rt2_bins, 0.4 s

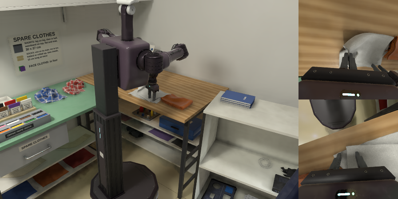R 352 120 831, 0 2 -100, 2 100 2, 44. L 434 352 927, 3 -14 -99, 20 -97 14, 3. Base. Camera -772 -1220 1661, 57 70 -43, 78 -63 2

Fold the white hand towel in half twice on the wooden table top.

0 129 128 119 128 127 126 166 128 128 128 128 128 128 255 128 128 128
